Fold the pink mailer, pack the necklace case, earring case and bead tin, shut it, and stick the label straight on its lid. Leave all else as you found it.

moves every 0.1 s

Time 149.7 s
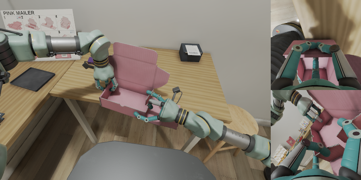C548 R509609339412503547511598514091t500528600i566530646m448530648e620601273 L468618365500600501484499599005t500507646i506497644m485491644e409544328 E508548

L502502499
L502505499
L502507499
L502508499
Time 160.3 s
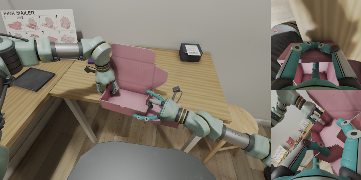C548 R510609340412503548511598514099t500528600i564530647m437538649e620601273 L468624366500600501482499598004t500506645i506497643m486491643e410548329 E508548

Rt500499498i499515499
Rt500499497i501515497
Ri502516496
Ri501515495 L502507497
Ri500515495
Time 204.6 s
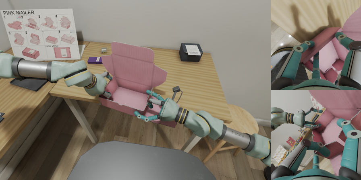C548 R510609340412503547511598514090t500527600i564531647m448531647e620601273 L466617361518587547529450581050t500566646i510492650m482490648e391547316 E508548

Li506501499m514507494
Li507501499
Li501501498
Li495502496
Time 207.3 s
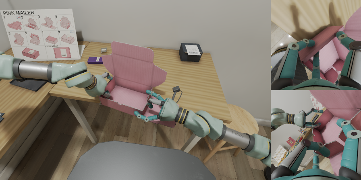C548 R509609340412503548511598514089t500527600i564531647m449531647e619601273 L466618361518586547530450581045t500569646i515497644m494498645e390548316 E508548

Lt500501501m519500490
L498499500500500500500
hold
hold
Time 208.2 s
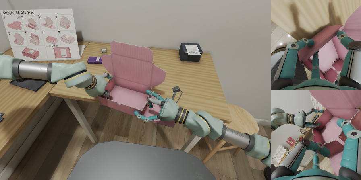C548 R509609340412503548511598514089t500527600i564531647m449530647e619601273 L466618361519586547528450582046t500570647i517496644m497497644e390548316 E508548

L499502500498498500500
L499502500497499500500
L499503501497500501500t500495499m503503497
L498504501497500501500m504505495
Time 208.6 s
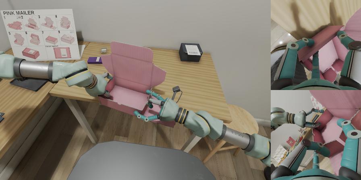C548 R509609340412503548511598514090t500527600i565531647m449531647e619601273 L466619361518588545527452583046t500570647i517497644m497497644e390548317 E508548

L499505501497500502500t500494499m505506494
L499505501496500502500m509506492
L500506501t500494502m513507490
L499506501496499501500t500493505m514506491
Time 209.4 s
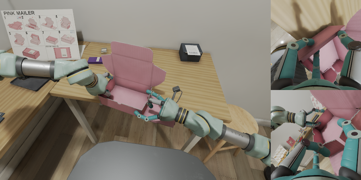C548 R509609340412503548511598514090t500527600i565531647m449530647e619601274 L466619362517588544528453584046t500571647i518497644m497500642e391548318 E508548

Lt500490498m508498498
Lt500488500m511498496
Lt500488502m513499494
Lt500489505m514500492
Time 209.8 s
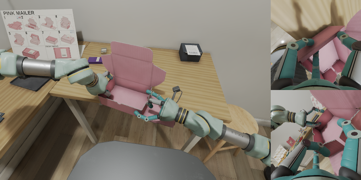C548 R509609340412503548511598514090t500527600i565531647m449530647e619601274 L466619362517589543528454584045t500569644i518496644m497498643e392547318 E508548

L498507499496500501500
L498509500495500502500t500497502m502502498
L497510501494500502500t500497501m503504497
L497511501493499503500m505505495
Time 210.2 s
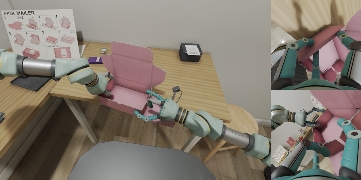C548 R509609340412503548511598514090t500527600i565532647m449531647e619601274 L466619363517589542529455584046t500571646i518496644m496499643e392547318 E508548

L498511502492499503500t500494503m508505494
L498512502492499503500t500492503m511505492
L498513502491499503500t500487504m513504491
L499513502
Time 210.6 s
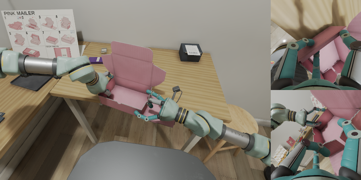C548 R509609341412503548511598514090t500527600i566532647m450531647e619601275 L466619363516590540529457586049t500576645i517497644m496500642e393547319 E508548

L499513501492500503500
Ri497505500m498499499
Rt500501501i495509499m497499498
Ri494511498
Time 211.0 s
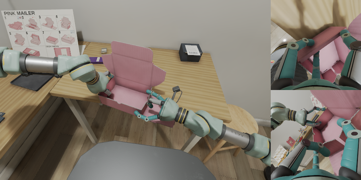C548 R510609341412503548511598514089t500527600i564530647m448530647e619601275 L466619364516591539528458586050t500577645i517497644m496499642e393547320 E508548

Rt500499498i496513498m499500500
Rt500499497i499515497
Ri503516497m501500500
Ri504517497m501500500
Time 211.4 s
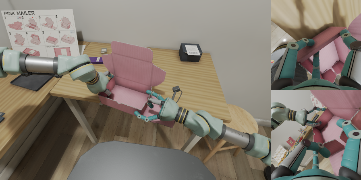C548 R509609341412503548511598514089t500527598i564531646m448529646e619601275 L466619364516591539528458586050t500577645i517497644m496499642e393547320 E508548

Ri503516498
hold
Ri501516498 L499511499495502502500
Rt500500501i502516498 L499509499497502502500
Ri503516497 L499507499499503501500
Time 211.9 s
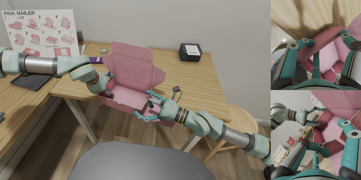C548 R509609341412503548511598514090t500527598i565532647m448530646e619601274 L466619364516590540528457586050t500577646i517497644m496499642e393547319 E508548

Rt500500501i503517496 L499504498500503501500
Rt500501502i504517495 L499502498501504501500e499499499
Ri504517494 L499501498502504500500t500487500m505501499
Ri504517494 L499500498t500485499m508501498
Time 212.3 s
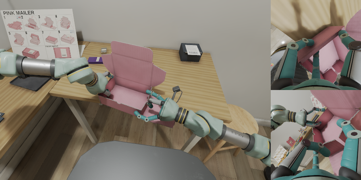C548 R509609340412503548511598514089t500528600i563531647m448530646e619601274 L466619363518588543530453583047t500572647i517496644m496498643e391547317 E508548

Rt500499497 L499501498t500485499m511503497
Rt500499497i507519494 L499503499497500502500t500487500m512503495
Ri507519495 L499506500495500502500t500493502m515504491
Ri505517496 L499508501493500503500t500496503
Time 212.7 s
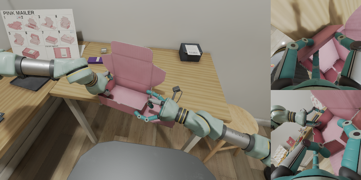C548 R509608340412503548511598514090t500527597i564532646m448530646e619601274 L466619363518588543532453582041t500564645i519495645m498499644e391547318 E508548

Ri503516497 L499509502493499503500t500503502m502501497
Ri501515498 L499511503492499503500t500502502m501501497
Rt500500501i499514499 L499513503491499504500t500501502m500500497
Ri498514499 L499514502490499504500t500500502m503500496
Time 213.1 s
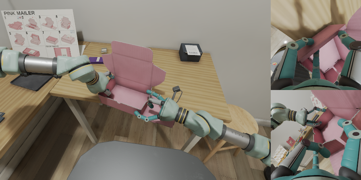C548 R509608341412503548511598514090t500527597i565532646m448530646e619601274 L467619364517590540534457584048t500573646i519497644m497500642e393546320 E508548

Rt500500501i498514499 L499515502489498504500t500495503m505500496
Rt500500501i499514499 L498515502489497504500t500488504m507500497
Rt500501501i500515498 L498514503490497503500
Rt500501502i503516497 L497509501493497502500
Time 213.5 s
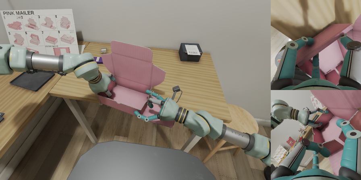C548 R509609340412503548511598514089t500527599i563531648m448530646e619601274 L467622364514593533536464586046t500571648i521497644m500500639e396546322 E508548

Rt500500501i505518495m501501501 Lt500495497m499500504
Rt500499498i505518494 Lt500501495m499501503
Ri503517494 L496506500496497500500t500502494m499501503
Rt500499498 Lt500500497
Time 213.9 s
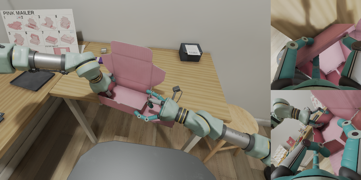C548 R509608340412503548511598514090t500527598i565532646m448530647e619601274 L467623364512595530537468587046t500571644i520498644m498500643e397546322 E508548

Ri504517495m500499500 Lt500498501m501500499
Lt500493505m502499497
Ri504517497
Ri501515498
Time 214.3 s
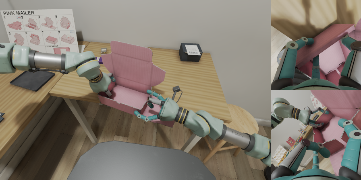C548 R509608340412503548511598514090t500527597i566533645m448530647e619601274 L467623364512595530537468587046t500569646i520497645m498499642e397546322 E508548

Rt500501501i498514500
hold
Rt500501502i498514500
Ri498514499
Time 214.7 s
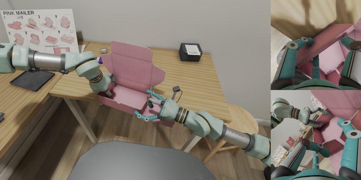C548 R509608340412503548511598514090t500527598i565532648m448530647e619601274 L467623364512595530537467587045t500569646i521496645m499499642e397546322 E508548

Rt500500502i499514497
Rt500500501i499515495
Rt500499498i499514495
Rt500499497i499514495 L497502499498498500500
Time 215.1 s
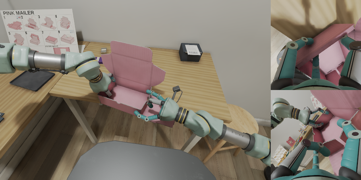C548 R509608340412503548511598514089t500527600i564531646m448530647e619601274 L467623364512595530537468587045t500569646i521496645m499499642e397546322 E508548

Ri501515496 L498501499499499500500
Ri503516497 L499500498500499500500
Ri501515499 L499499498500499500500
Ri497513500 L499499498499499500500t500498500
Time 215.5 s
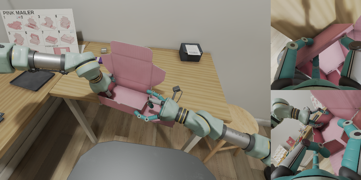C548 R509608340412503548511598514089t500527597i564532645m448530647e619601273 L467623364512594531538467586045t500567647i520495645m498499642e397545322 E508548

Ri495512501 Lt500501500m502502499
Rt500500501i494512502 Lt500503500m504503498
Rt500501501 Lt500504501m505504498
Rt500501501i498514499m500501499 Lt500504501m507504497
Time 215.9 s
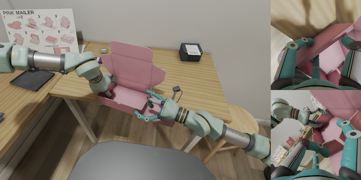C548 R510609340412503548511598514089t500527598i564531648m448529647e619601273 L467623363512595530538468587045t500570647i520495645m498500642e397545322 E508548

Rt500501502i499515497 Lt500504500m507503496
Ri501515495
Ri500515495
Rt500499498i500515495 Lt500491498i494490502m490494503
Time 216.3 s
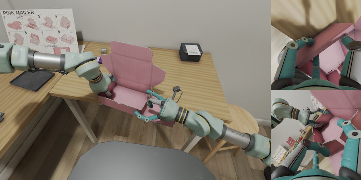C548 R509608340412503548511598514090t500528600i564531647m448530646e619601273 L467623363512595530538468587047t500572647i520496645m499501642e398545322 E508548

Rt500499497i502516495 Li492490502m493496500
Ri503516496 Lt500490497i490491501m493496500
Ri502516498m501499501 Lt500495499i487493500m491495502
Ri497513500 Lt500502501i486497497m488493504
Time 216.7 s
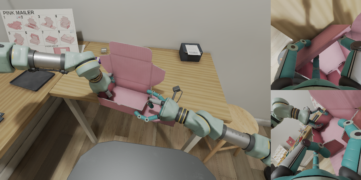C548 R509608340412503547511598515091t500527597i566532645m447530646e620601273 L467622363512595530538468587048t500562644i517485649m490496643e398545322 E508548

Ri493511502m502498502 Lt500500503i486503495
Rt500500501i492510503m503498502 Lt500497503i490507495m495497502
Ri492511502m504499501
Ri494512501m505499500
